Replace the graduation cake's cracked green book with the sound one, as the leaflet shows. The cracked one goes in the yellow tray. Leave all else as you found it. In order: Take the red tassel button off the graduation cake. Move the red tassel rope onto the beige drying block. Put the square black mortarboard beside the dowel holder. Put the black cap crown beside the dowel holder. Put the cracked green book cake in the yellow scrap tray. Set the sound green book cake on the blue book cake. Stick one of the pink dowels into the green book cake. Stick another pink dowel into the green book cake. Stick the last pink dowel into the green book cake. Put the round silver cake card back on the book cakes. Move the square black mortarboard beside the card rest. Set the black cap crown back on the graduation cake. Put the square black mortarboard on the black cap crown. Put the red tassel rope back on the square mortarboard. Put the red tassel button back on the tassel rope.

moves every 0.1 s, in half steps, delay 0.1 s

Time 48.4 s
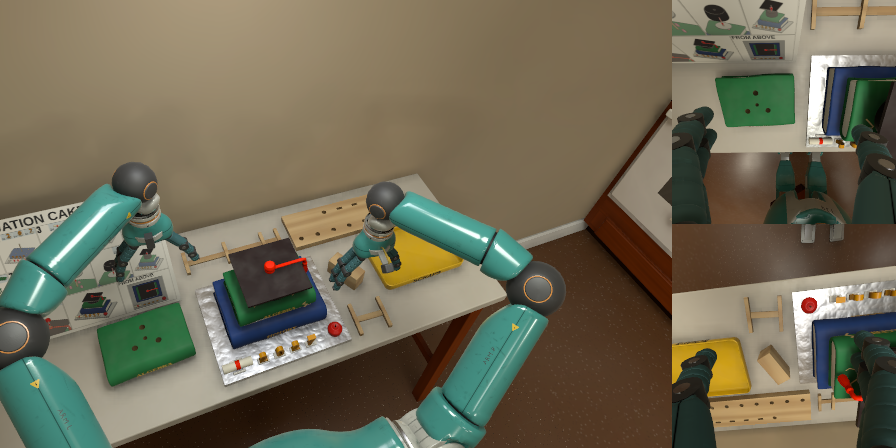C549 R537724409500600500407500462126t500425646i512574647m488574647e600667367 L428718400501600501593499537126t500575645i512426647m488426647e402671331

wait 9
R500500500500502500500t500501500i500499500m500499500 L503500501500502500500t500499500i500501500m500501500
R500500500500510500500t500509500i500491500m500491500 L513502503500510500500t500491500i500509500m500509500
R500500500500518500500t500512500i500488500m500488500 L525502505500518500500t500488500i500512500m500512500
R500500500500528500500t500511500i500489500m500489500 L539502509500528500500t500489500i500511500m500511500
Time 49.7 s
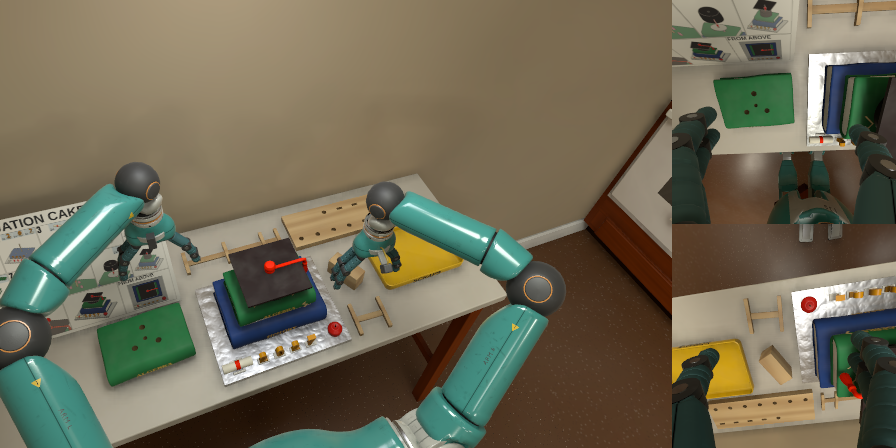C549 R537724409500600500406500465126t500428646i512571647m488571647e600667367 L429718400501600501594499534126t500573646i512429647m488429647e403671331

R500500500500538500500t500508499i500490499m500490499 L549504513500538500500t500492500i500511500m500511500
R500500500500546500500t500507500i500489500m500489500 L560506516500546500500t500493500i500511500m500511500
R500500500500552500500t500506500i500489500m500489500 L568506519500552500500t500494500i500511500m500511500
R500500500500556500500t500506500i500488500m500488500 L575506520500556500500t500494500i500511500m500511500
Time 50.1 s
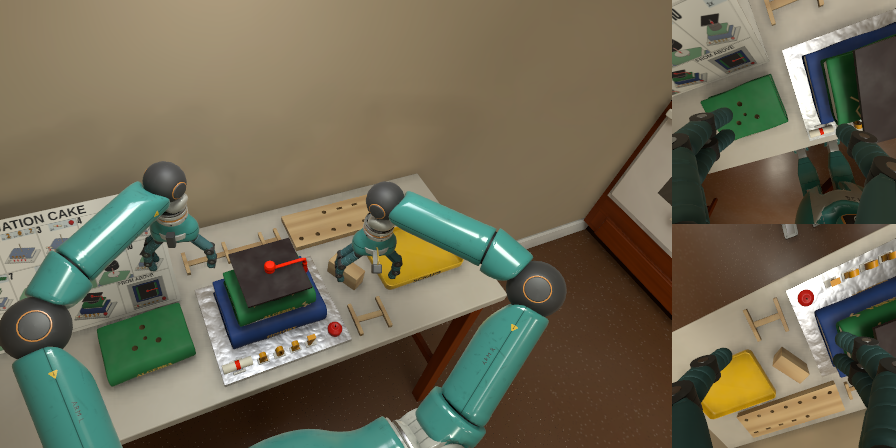C549 R537724409500600500400500497096t500442646i512554647m488554647e599666366 L442719404501600501600499502096t500558646i512446647m488446647e408672337

R500500500500558500500t500507500i500489496m500489496 L577506519500558500500t500494500i500511500m500511500
R500500500500560500500t500508500i500489492m500489492e503504501 L577506519500558500500t500493500i500511500m500511500
R500500500500560500500t500508500i500487485m500487485 L577506519500558500500t500492500i500511500m500511500e560502530
R503500501500560500500t500509496i500488487m500488487 L577506519500558500500t500491500i500512500m500512500
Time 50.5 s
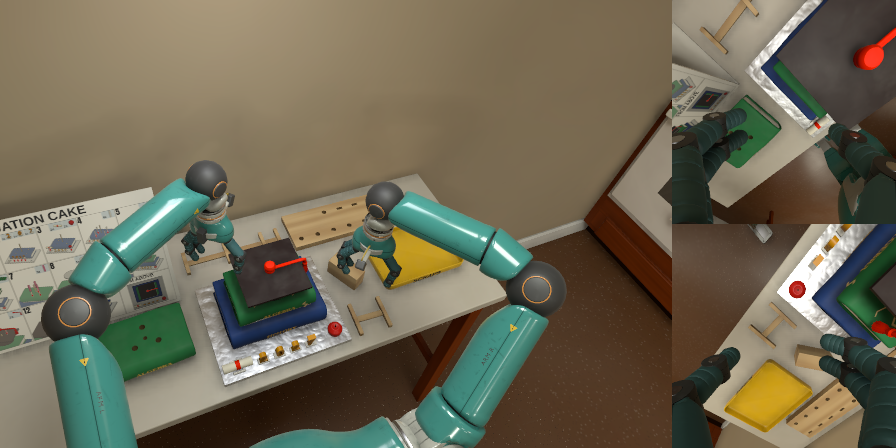C549 R537724409500600500409500541072t500450646i512539641m488539641e599665366 L458720408500600500591500459076t500551646i512458647m488458647e419675344

R500500500500558500500t500509493i500489492m500489492e503502501 L577504519500558500500t500491500i500512500m500512500
R499502498500554500500t500509490i500490497m500490497 L570508518499556498500t500491500i500511500m500511500
R500500500500550500500t500512487i500489499m500489499e503504501 L566506518499550498500t500491500i500506500m500506500
R500498500500544500500t500511490i500495500m500495500 L555504514500542500500t500489500i500504500m500504500
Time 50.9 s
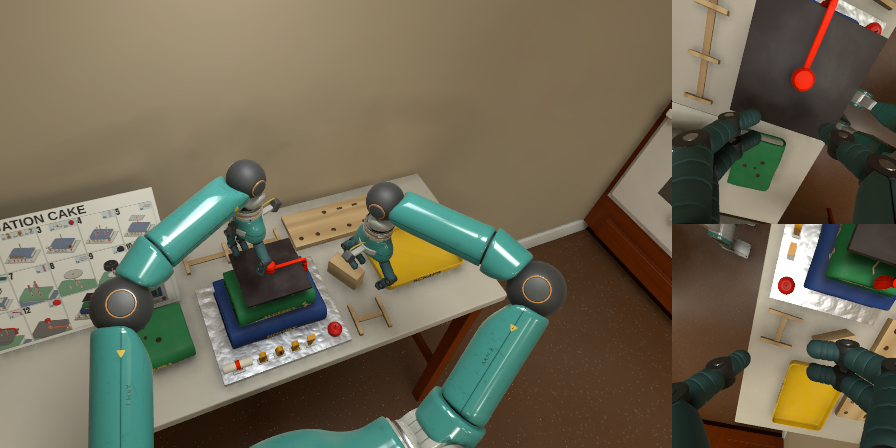C549 R538724409500600500434500575046t500462638i512525631m488525631e599665366 L475721412501600500565499424052t500540646i512471647m488471647e433677350

R500500500500536500500t500508494i500495500m500495500 L546502510500534500500t500488500
R500500500502526499500t500506498i500496500m500496500 L533502508500526500500t500488497i500510497m500510497
R500500500500516500500t500505500 L521502505500518500500t500497500i500500499m500500499
R500500500500508500500t500506500 L511500503t500499500i500498500m500498500
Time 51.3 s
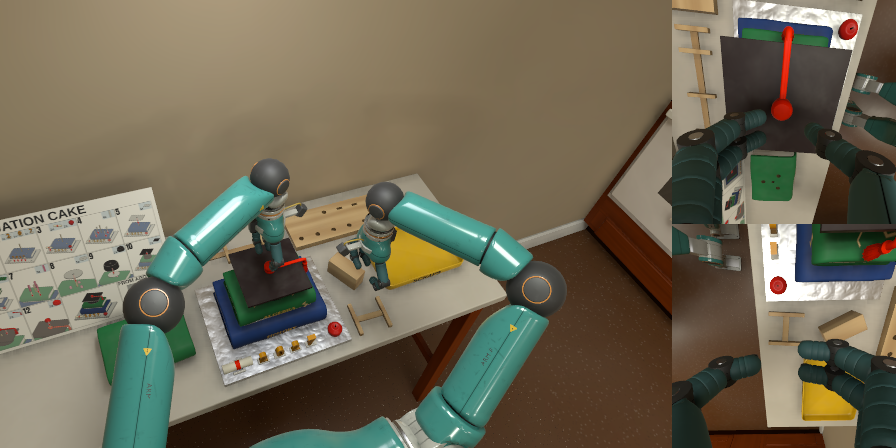C549 R538724409500600500455500589029t500473629i512519631m488519631e598664365 L484722414500600499545499411032t500527645i512478646m488478646e445679353

Rt500507500 L503500501502502499500
Li500498501m500498501
Rt500505500 L498500501500500500500
Rt500504498i500495498m500495498
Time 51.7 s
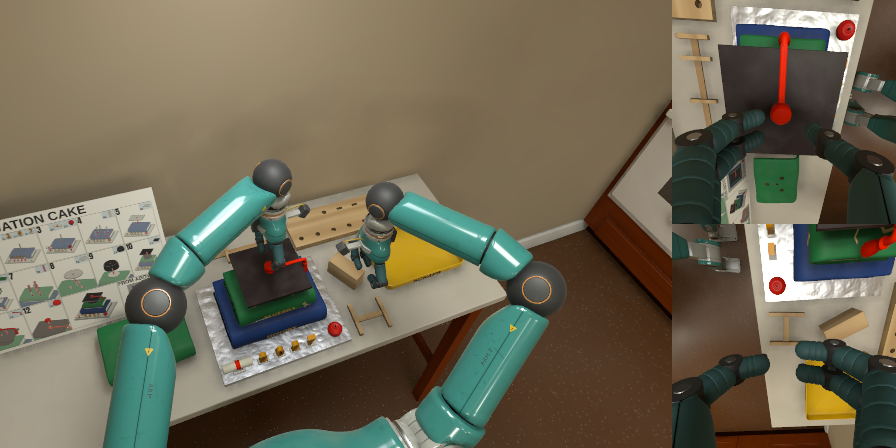C549 R538724409500600500457500590021t500479630i512517631m488517631e598664365 L485722415500600500543500410036t500528646i512474646m488474646e446679353

Rt500502500i500499500m500499500
Rt500504497i500496498m500496498 L500504500
Rt500500501i500502501m500502501 L499518503
Rt500499501 L497534504
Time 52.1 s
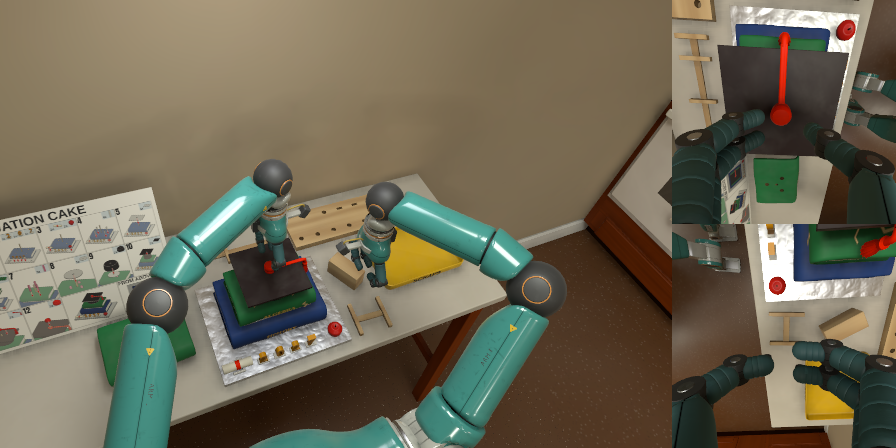C549 R538724409500600500457500590015t500483629i512515630m488515630e598664365 L485722415500600500543500410036t500527646i512474647m488474647e446680353

L497536504
L499530503500502500500
L500524500
L500520500
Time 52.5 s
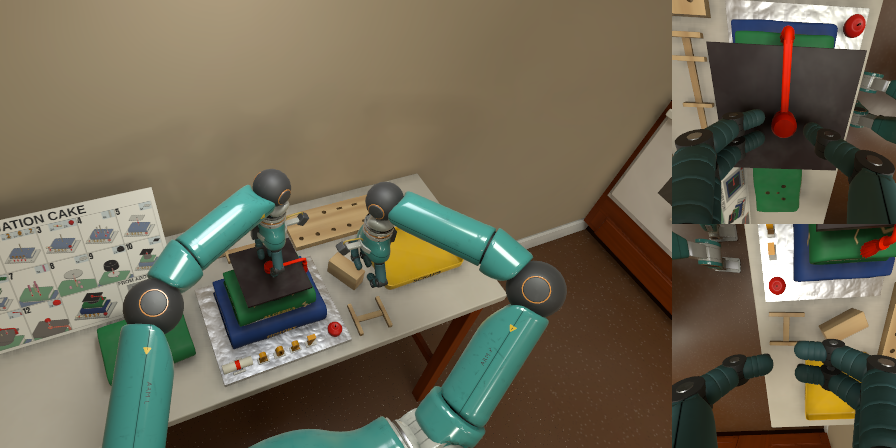C549 R538724409500600500457500590017t500482629i512517631m488517631e598664365 L484730415500600500542500409036t500527646i512474647m488474647e444683355

L500512500
hold
hold
Lt500496500i500504500m500504500
Lt500488500i500512500m500512500
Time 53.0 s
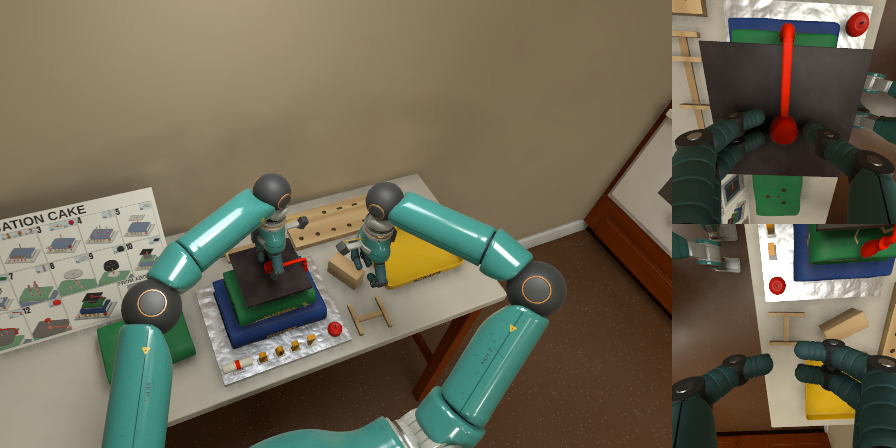C549 R538724409500600500457500590018t500482629i512517631m488517631e598664365 L484732415500600500542500409036t500527646i512474647m488474647e443684355

Lt500488500i500512500m500512500
Lt500495499i500504499m500504499
Lt500486494i500509496m500509496
Lt500474486i500518491m500519491
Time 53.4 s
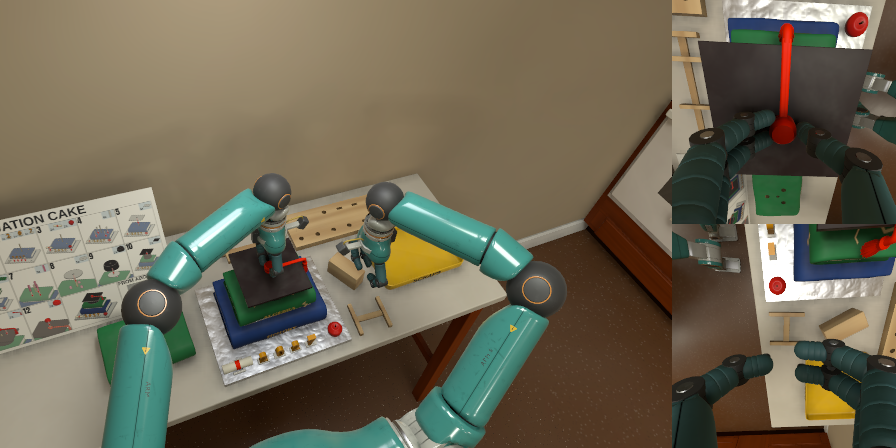C549 R538724409500600500457500590018t500482629i512517631m488517631e598664365 L484732415500600500542500409019t500519646i512483647m488483647e443684355

Lt500467480i500524488m500525488
Li500522489
Lt500468481i500522490m500526488
Li500519492
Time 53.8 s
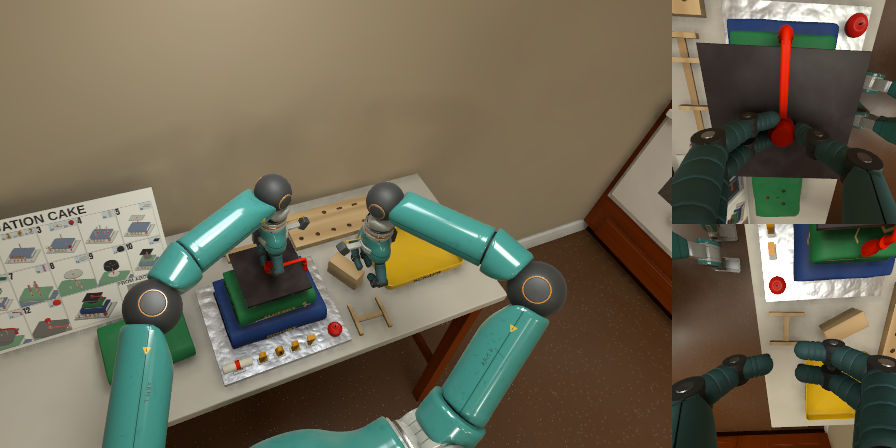C549 R538724409500600500457500590018t500482629i512517631m488517631e598664365 L485732415500600500542500409013t500516644i512489644m488484646e443684355

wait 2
L496494502
L496490502
L496486502
L496482500
L496480500t500469482m500528486
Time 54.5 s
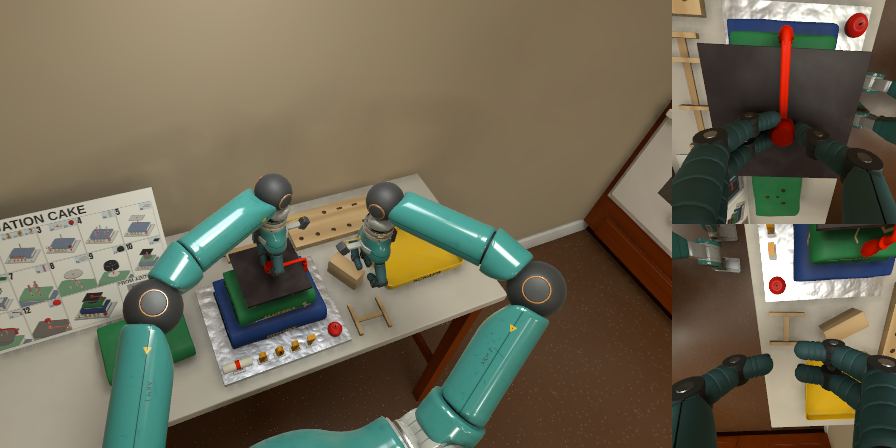C549 R538724409500600500457500590018t500482629i512517631m488517631e598664365 L485732415500600500542500409013t500516644i512489645m488484646e443684355

L496490500t500473485i500506498m500537481
L501490502t500485494i500504499m500536483
L503490501i500504498m500537482
R500500500 Lt500484492i500505497m500538481
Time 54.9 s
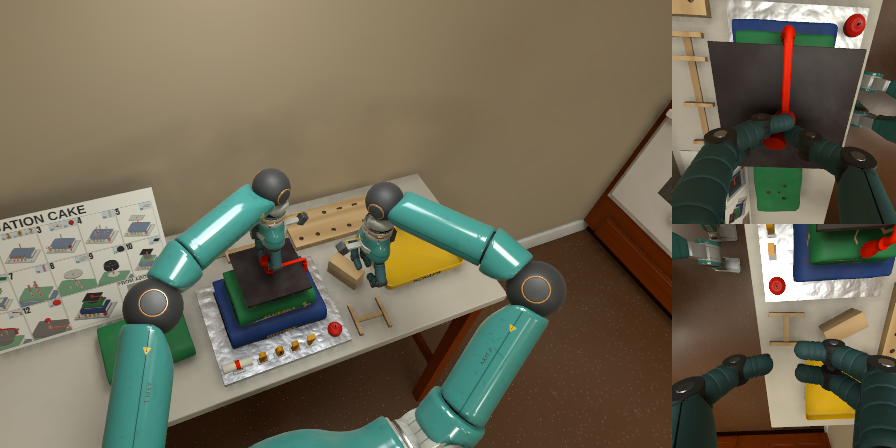C549 R537724409500600500457500590018t500482629i512517631m488517631e598664365 L484729416500600500543500410002t500508641i512501640m488477648e444683355

Lt500479490i500506497m500538481
hold
hold
Lt500480490i500503499m500532486
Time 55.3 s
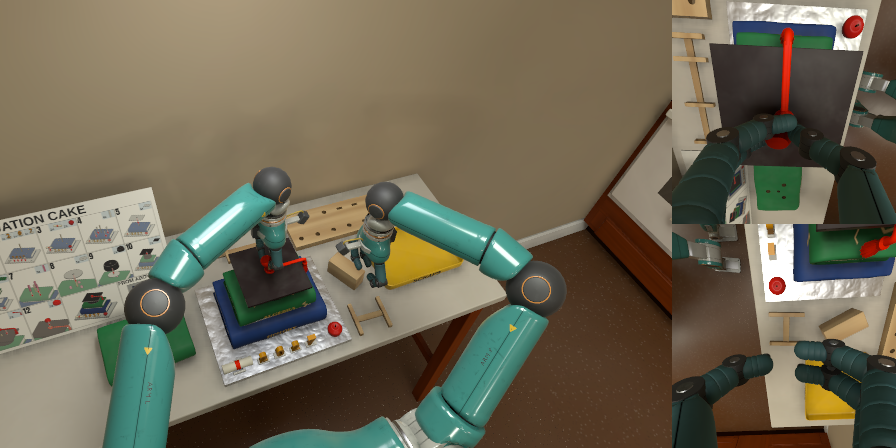C549 R537724409500600500457500590018t500482629i512517631m488517631e598664365 L484728416500600500542500409002t500510643i512503639m488479648e444682354

Lt500483491i500501499m500530487
R503498501 Lt500486494i500499501m500528489
R508494503501502502500 Lt500489495i500497501m500526489
R513492503503504501500 Lt500490496i500497502m500525490
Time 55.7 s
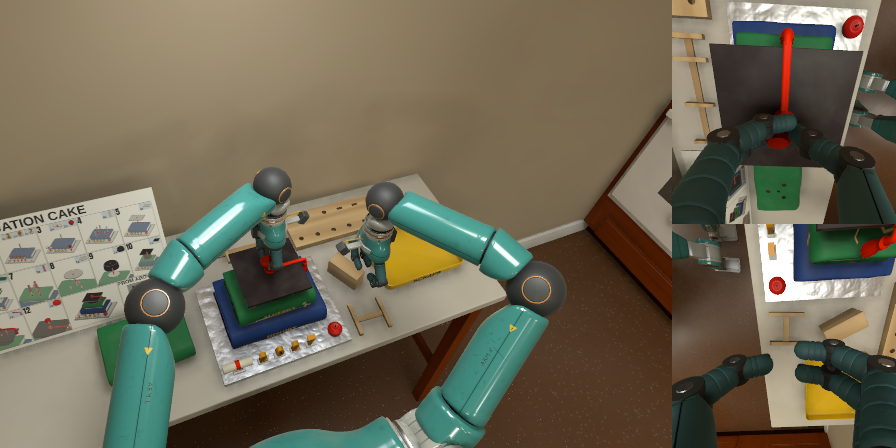C549 R538724409500600500457500590018t500482629i512517631m488517631e598664365 L484728416500600500542500409003t500511644i512503640m488479648e444682354

R515490503503504501500e511498490 Lt500491496i500496502m500523491
R518486504503504501500e511496487 Lt500492497i500496502m500522492
R521484505504506503500e516500487 Lm500521492
R526484507504508503500e519502485 Lt500492497i500499500
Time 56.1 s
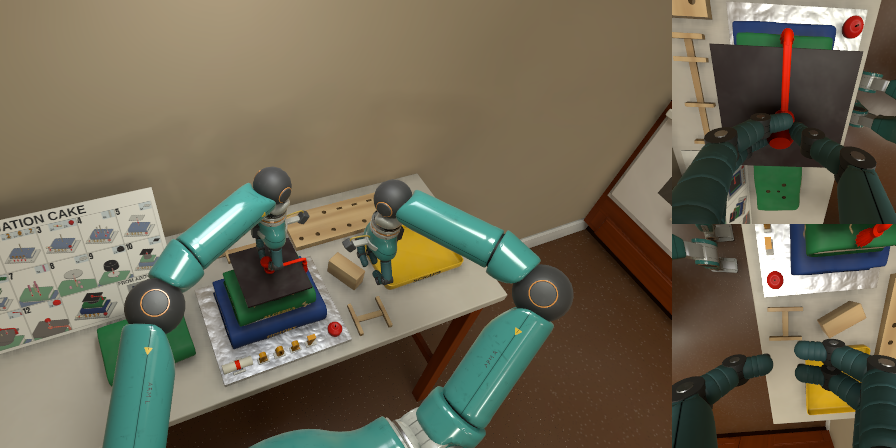C549 R541722410499600502459498591018t500482629i512517631m488517631e601664363 L484728416500600500542500409006t500513645i512499642m488480647e444682354

R529484508505508502500e521504484 Lm500519493
R531482507505508502500e523506484 Lt500492496i500497501m500518493
R532482506504508503500e525506483 Lm500519492
R534482505505508504500e527508482 Lt500490496i500498501m500520492
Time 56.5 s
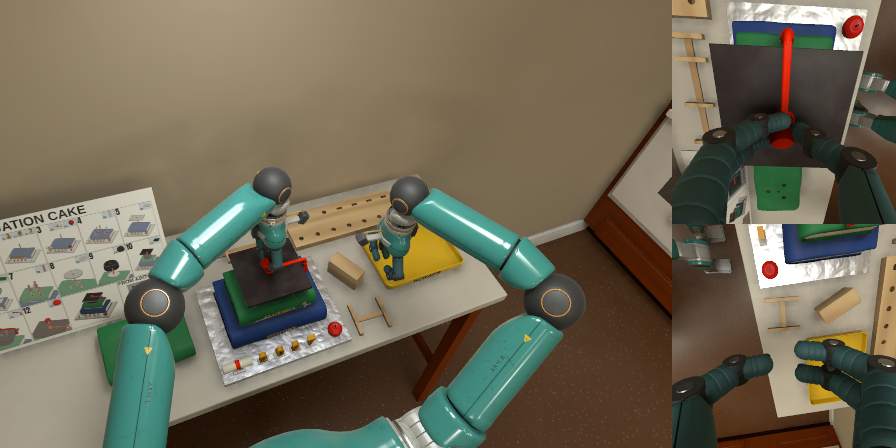C549 R547718411497600506465494593018t500482629i512517631m488517631e606665360 L484728416500600500542500409008t500515646i512498642m488481647e444682354

R536484504503510505500e527512484 Lt500484494i500503499m500522491
R535486502503510505500e528516485 Lt500477489i500509496m500527488
R535486502503508505500e528516485 Lt500476488i500509495
R535488502503508505500e527518486 Lt500478489i500506497m500526488
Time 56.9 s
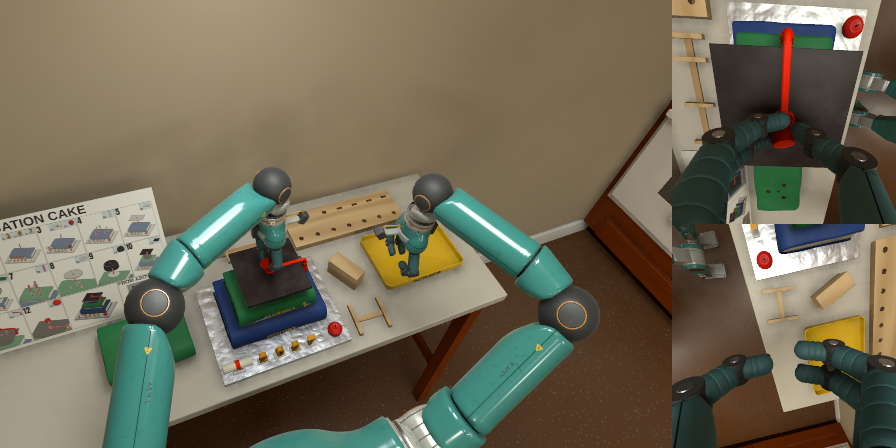C549 R555714412493599509472490596018t500482629i512517631m488517631e612668357 L484728416500600500542500409007t500515645i512499642m488482647e444682354

R533492503502508508500e526522489 Lt500484493i500499501m500524490
R530496500500506509500e526526493 Lt500487495i500496503m500523491
R525496501499506507500e523526497 Lt500489496i500495503m500522491
R522500502499504507500e521528501 Lt500490496i500495502m500521492
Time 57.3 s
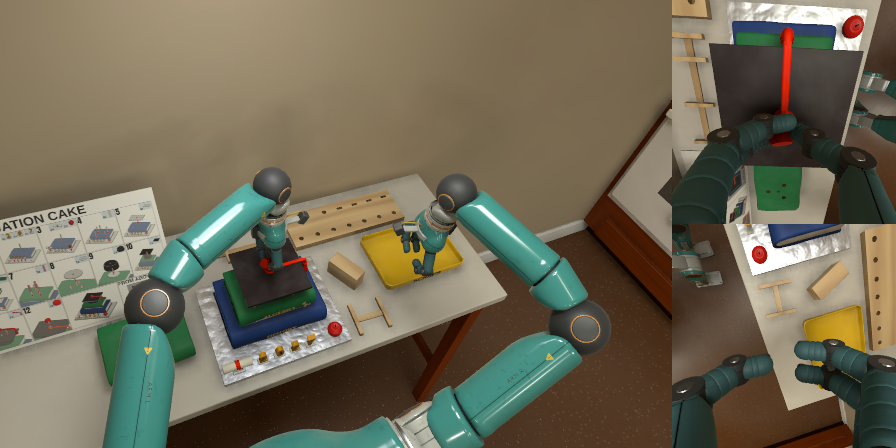C549 R561712413489599511478487597018t500482629i512517631m488517631e619673354 L484728416500600500542500409005t500513645i512503640m488480647e444682354

R519502502499502507500e520530503 Lt500492497i500495502m500519493
R514502502499502507500e517530507 Lt500493498i500495502m500517494
R507504501497502508500e514530509
R503506501497498506500e510530515 Lt500492497m500517494
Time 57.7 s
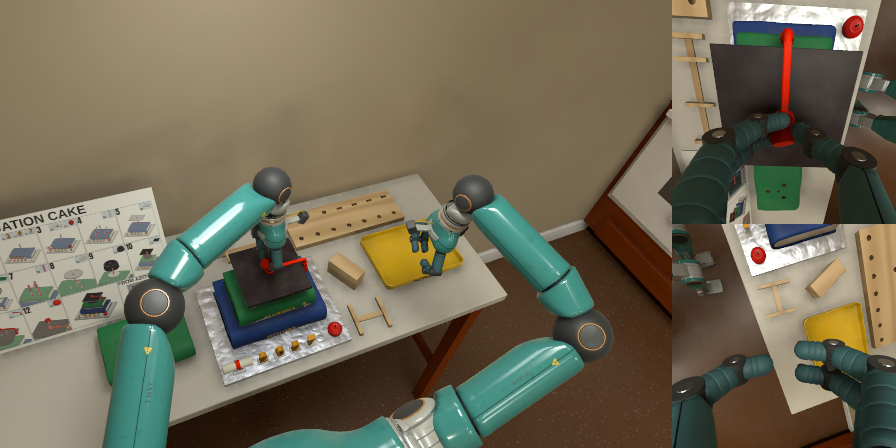C549 R565712413483598510481486597018t500482629i512517631m488517631e623680355 L484728416500600500542500409009t500515646i512497643m488481647e444682354

R499506503498496505500e507530519 Lt500492497m500515495
R493504504497496504500 Lt500493497i500498501m500513495
R488504502497494504500 Lm500512496
R483502502497492504500 Lt500493497i500498501
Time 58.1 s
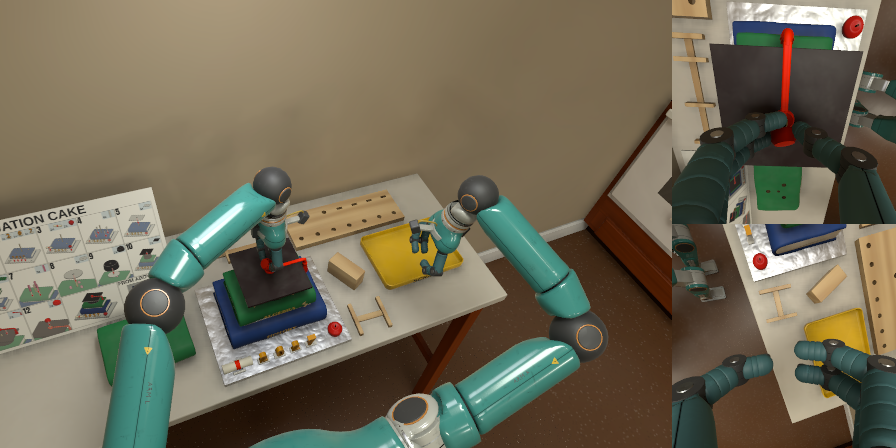C549 R565713414477597508480488597018t500482629i512517631m488517631e625686358 L484728416500600500542500409011t500516646i512494644m488482647e444682354

R480500501498492501500 Lt500491497i500500499m500515495
R477500503500492500500e489522531 Lt500488496i500502499m500516494
R474496502499492498500e485510528 Lt500486494i500504498m500518493
R473494500499490498500e482502530 Lt500485494m500519493
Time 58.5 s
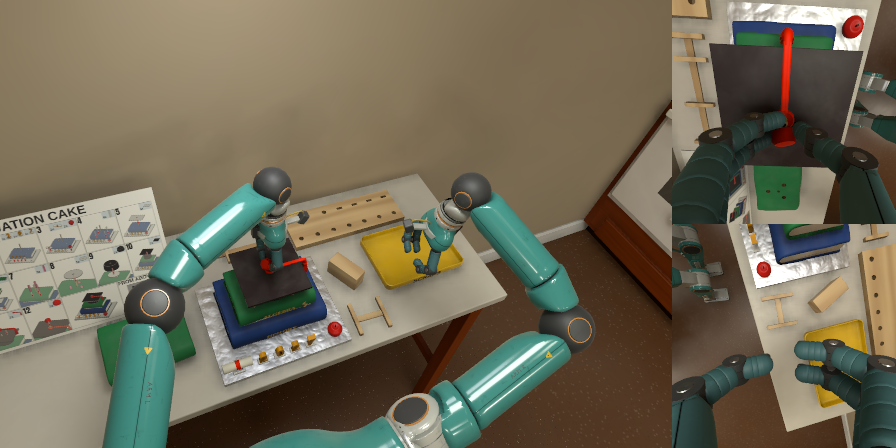C549 R562714414476597505475489596018t500482629i512517631m488517631e623690364 L484728416500600500542500409012t500517646i512493644m488483647e444682354

R468492499500488496500e479498529 Lt500486494
R468492499500490496500e478494527 Lt500487495m500519493
R467494497499492494500e477492525 Lt500488495m500517493
R466496495499492494500e475490526
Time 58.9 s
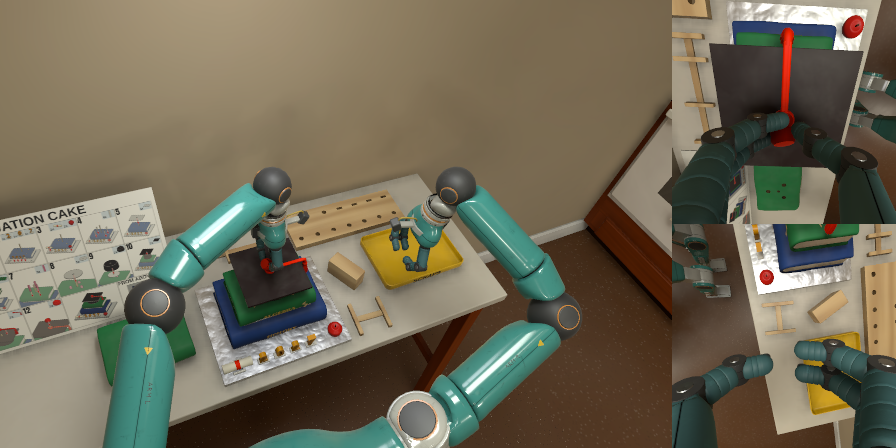C549 R555712414478598503467490594018t500482629i512517631m488517631e619690370 L484728416500600500542500409009t500515646i512496643m488482647e444682354

R466494495499492494500e473486525 Lt500489496i500499501
R468496494498494492500e474482520 Lm500518493
R469498491498494492500e473480518 Lm500519492
R470496491498494492500e473478516 Lm500517494
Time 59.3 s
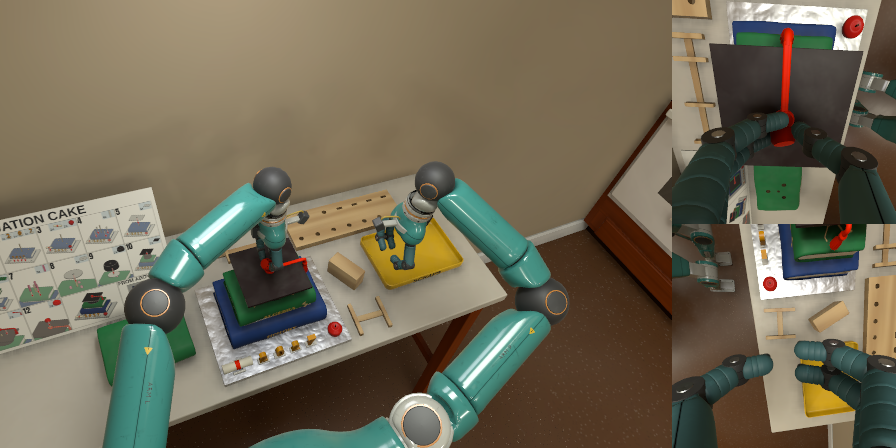C549 R548712413483598501462492592018t500482629i512517631m488517631e613687376 L484728416500600500542500409009t500515646i512496643m488482647e444682354

R473496491497496490500e473476514
R476496492499498489500e475480513 Lt500490496i500499500m500515494
R478496493500498491500e478480509 Lt500491496
R483498493501498493500e482480505 Lt500492497i500498500m500515495
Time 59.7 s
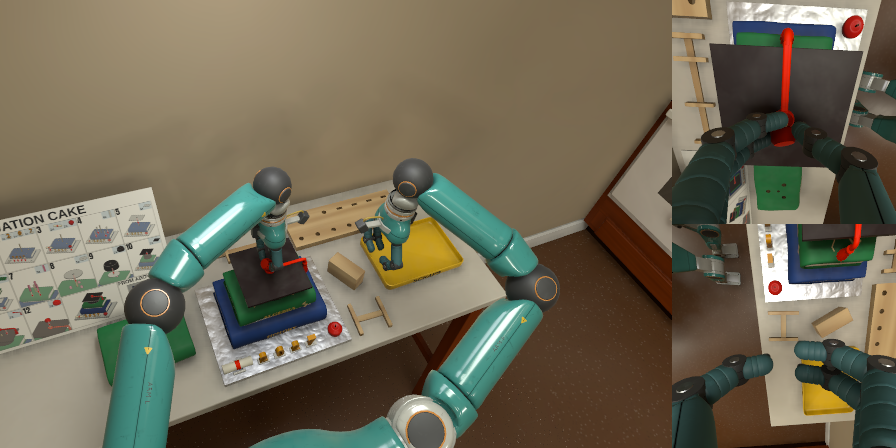C549 R542711411490599499458497591018t500482629i512517631m488517631e607682379 L484728416500600500542500409010t500516646i512496644m488482647e444682354

R486496494501498493500e484482504 Lt500491497i500499500m500517494
R488496495501500493500e484484504 Lt500486495i500503499m500519493
R491496496501500493500e486486503 Lt500484493i500505498m500521491
R493496495502500495500e491488500
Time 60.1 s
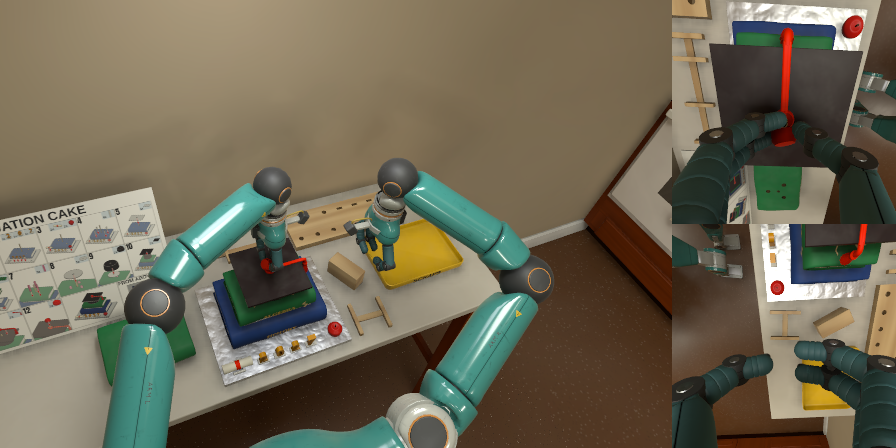C549 R539710410496600499457499590018t500482629i512517631m488517631e603678380 L484728416500600500542500409011t500516646i512494644m488483647e444682354

Re493490499 Lt500486494i500501499m500518493
R499498498501500497500 Lt500488496i500498501m500517494
R499498498 Lt500489496
Lm500519493
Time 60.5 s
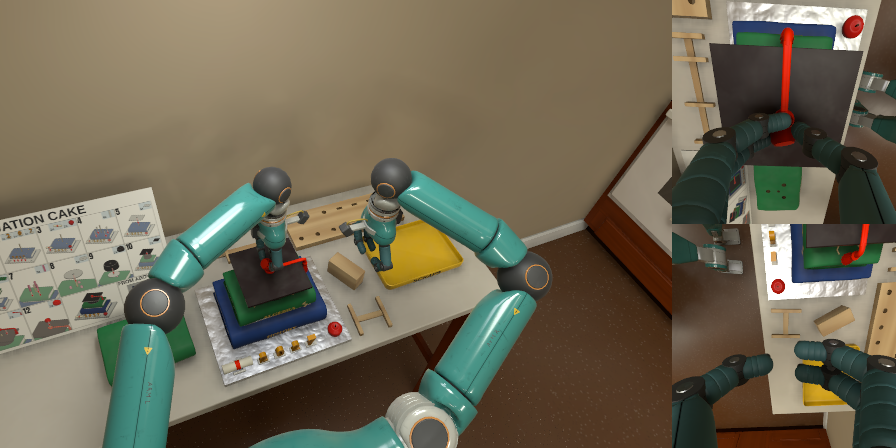C549 R538709409500600500457500590018t500482629i512517631m488517631e602676380 L484728416500600500542500409008t500515646i512498642m488482647e444682354

Lt500490496m500517494
Lt500491497i500498501m500516494
Lt500492497m500515494
R495502503 L498498496i500498501
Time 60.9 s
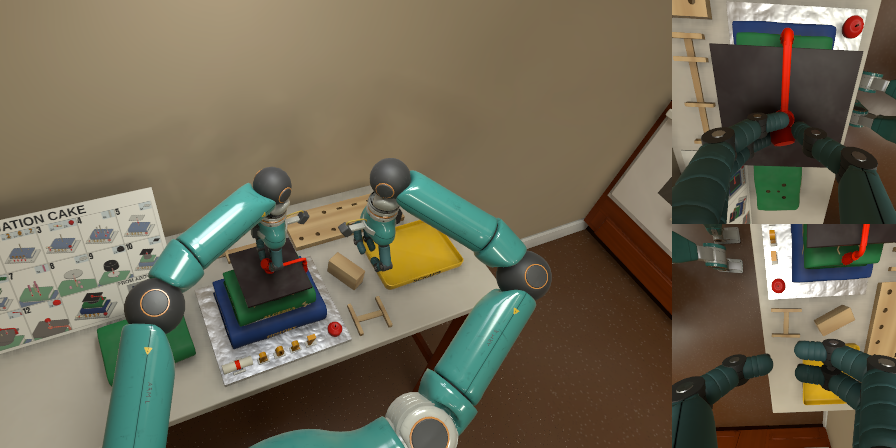C549 R538709409500600500457500590018t500482629i512517631m488517631e602676380 L484728416500600500542500409009t500515646i512496643m488482647e444682354

R479510507 L490486485t500493497i500498501m500514495
R458518510 L477476469
R439524516 L461484446t500490497i500500499m500516494
R425530521e442488528 L449500427t500488496i500502499m500517494
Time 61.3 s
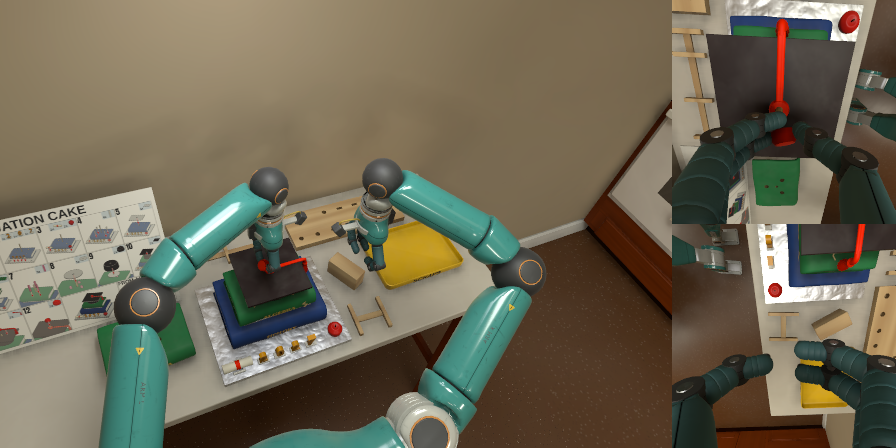C549 R534711410500600500457500590018t500482629i512517631m488517631e598676382 L483726413500600500542500409011t500516646i512494644m488482647e439680353

R416534521 L442508418t500487495i500503499m500518493
R413534523 L441508416t500486494m500519492e403484451
R413534523 L442512415t500488495i500501500m500517494
R417534523 L445522416t500489496i500499500m500516494
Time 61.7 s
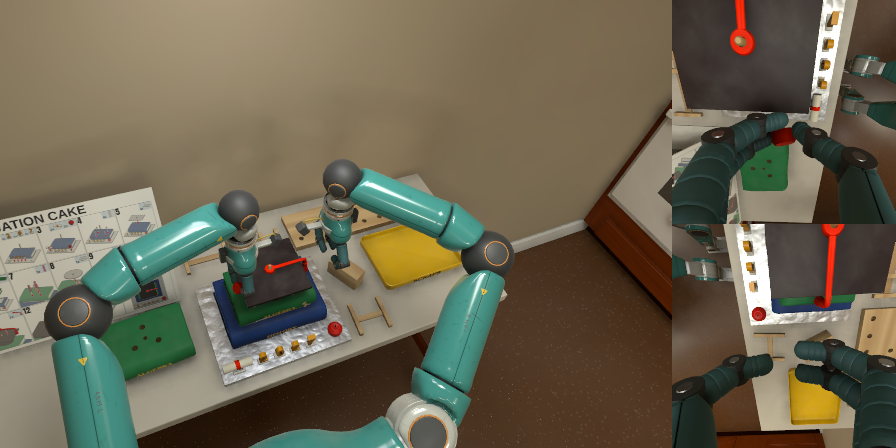C549 R515718414501600500457501590018t500482629i512517631m488517631e583674389 L470726395500600500543500410009t500516646i512496643m488482647e417676344

R425532521 L446540422t500491496m500515494
R435526518 L450556429t500492497i500498501m500515495
R450520512 L455568435i500498501e440524459
R468512508 L461576442500500500500t500488496i500501500m500518493e448524461
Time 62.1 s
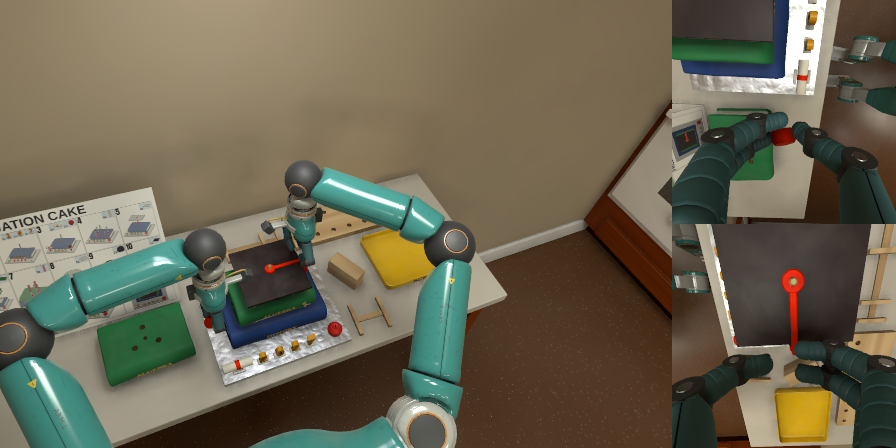C549 R500725418501600499457501590018t500482629i512517631m488517631e568676394 L460733379500600500543500410010t500516646i512496643m488482647e399678333

R487506505 L463580442t500487495i500502499m500519493e454528463
R496502502e498494496 L463580445
Re501494497 L464582449t500489496m500517494
L469582457t500490496i500499500m500516494
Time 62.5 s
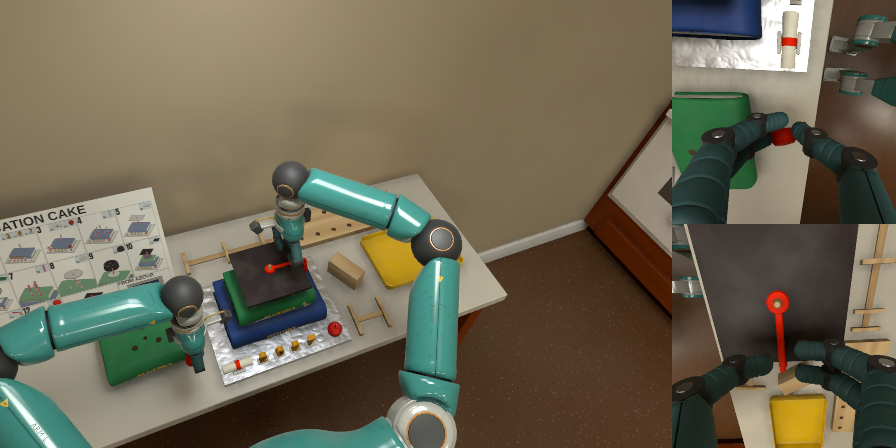C549 R494727420500600500457500590018t500482629i512517631m488517631e563676395 L451750365500600500543500410009t500516646i512496643m488482647e388685324

L483582475t500491497i500498501
L495576494m500515495
L501560502m500516494
L501546502m500515494
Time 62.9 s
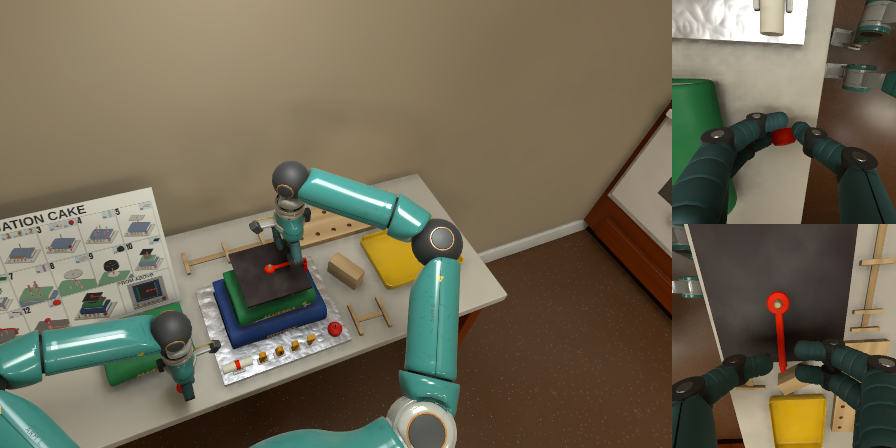C549 R494727420500600500457500590018t500482629i512517631m488517631e563676395 L446768358501600500543500410010t500516646i512495643m488482647e383693322

L500530500501500502500t500491497i500499500m500514495
L500518500t500492497
Li500498500m500513495
hold
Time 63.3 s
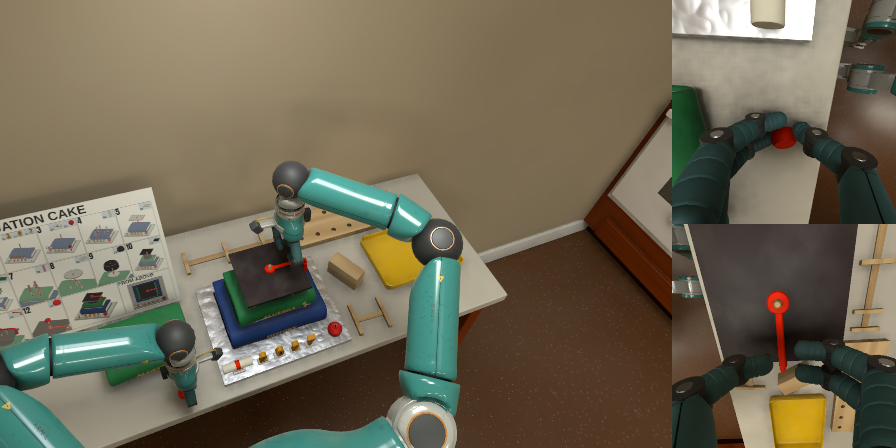C549 R494727420500600500457500590018t500482629i512517631m488517631e564676395 L446777358500600500542500409011t500516646i512494644m488482647e384697324

Lt500489496i500501500m500516494
Lt500486495i500504499m500519493
Lt500489496m500514495
Lt500497499i500499500m500504499
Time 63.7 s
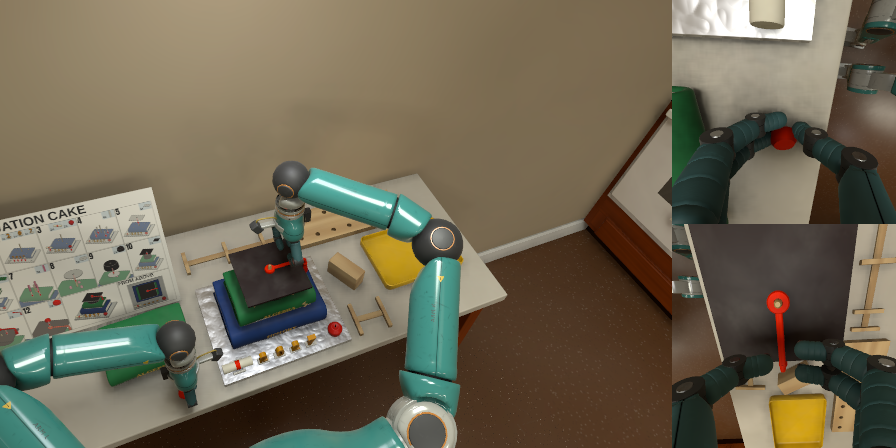C549 R494727420500600500457500590018t500482629i512517631m488517631e564676395 L446777358500600500543500409011t500516646i512494644m488482647e384697324

L500502500t500502500i500496501m500499500
Lt500503500i500494501m500498500
Lt500504500i500494501m500497500
Lt500506500i500493500m500496499
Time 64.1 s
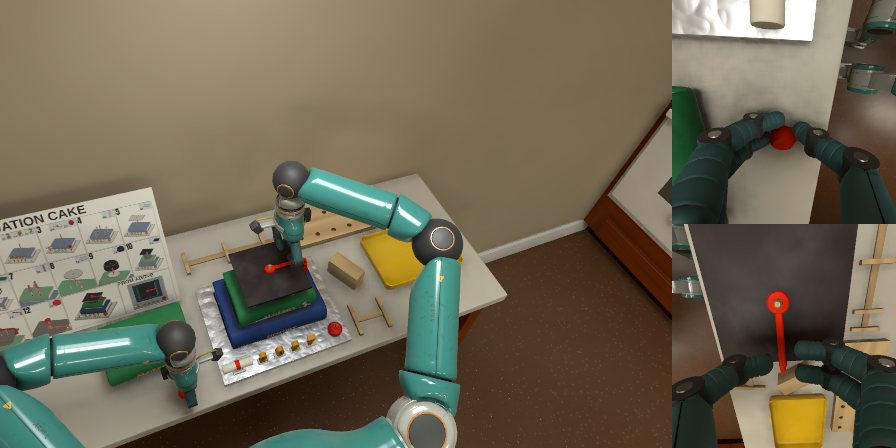C549 R494727420500600500457500590018t500482629i512517631m488517631e564676395 L446777358500600500543500410015t500518646i512492644m488480647e384697324

Lt500515499i500484501m500487499
Lt500516499i500484502
Lt500514499i500486502m500494500
Lt500505500m500501500
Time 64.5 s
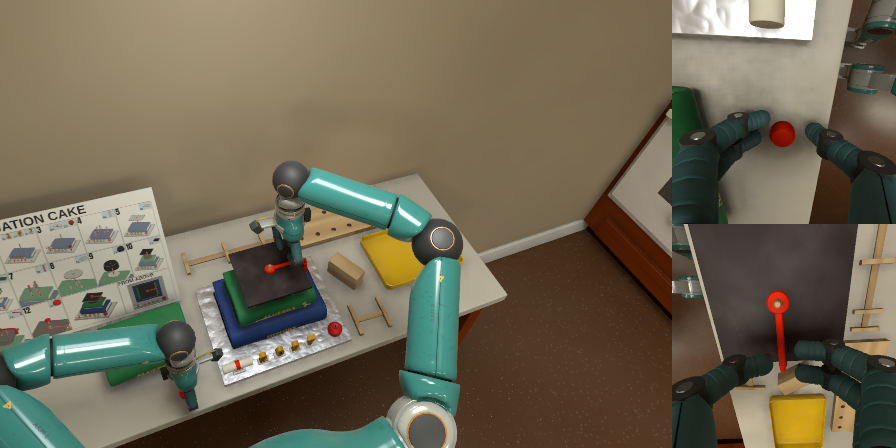C549 R494727420500600500457500590018t500482629i512517631m488517631e564676395 L446777358500600500543500410041t500532645i512477646m488469646e384698324

Lt500498500
Lt500496500
Lt500496500
hold
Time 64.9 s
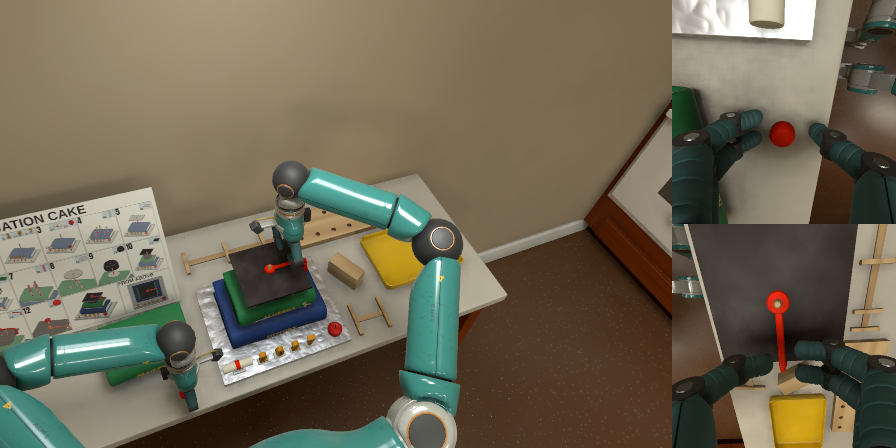C549 R494727420500600500457500590018t500482629i512517631m488517631e564676395 L446777358500600500543500410043t500532645i512472646m488471647e384698324

hold
R500520496500502500500 L500476500i500499500
R501538493 L500452500e501468488
R501540493500502500500 L500442500
R500532496 L500440500
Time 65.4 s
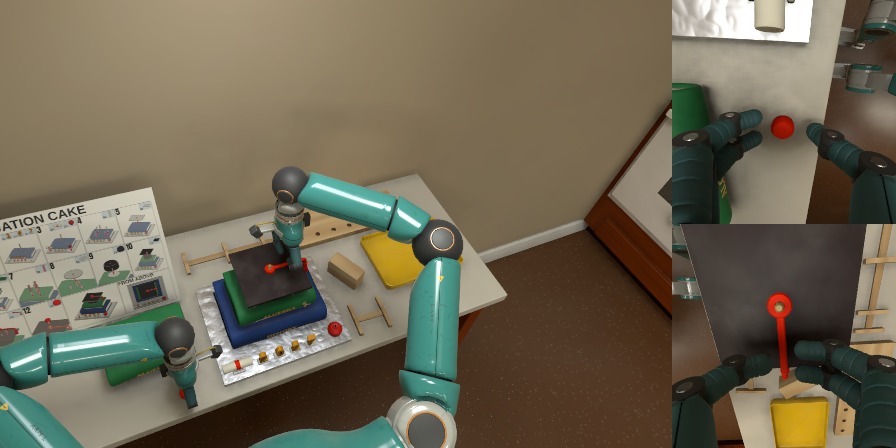C549 R494731419500600500458500591018t500482629i512517631m488517631e564678395 L446772358500600500543500410042t500530645i512471646m488471647e384694323

R499524498 L500446500
R500518500 L499458498
R500510500 L500476500
hold
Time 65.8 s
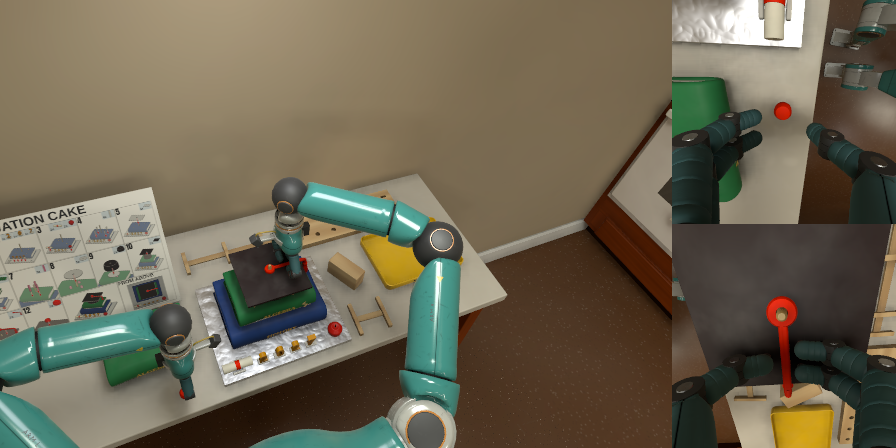C549 R494737419500600500458500591018t500482629i512517631m488517631e565680396 L446761358500600500542500409042t500530645i512471646m488471647e384689320

hold
hold
R500502500t500506500i500495500m500495500
R500504500
Ri500495500m500495500
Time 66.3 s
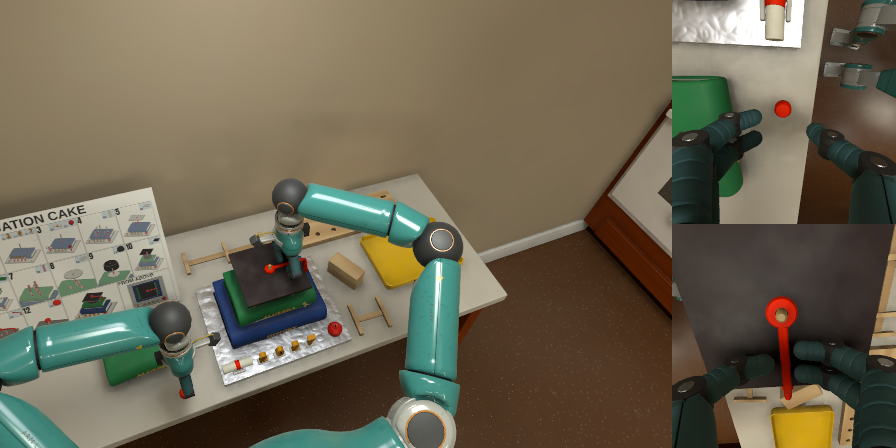C549 R494737419500600500458500591013t500485629i512515630m488515631e565680397 L446760358500600500543500410042t500530645i512471646m488471647e384688320

Rt500499500i500499500m500499500
Rt500501499i500499499m500498499
Ri500499499
hold
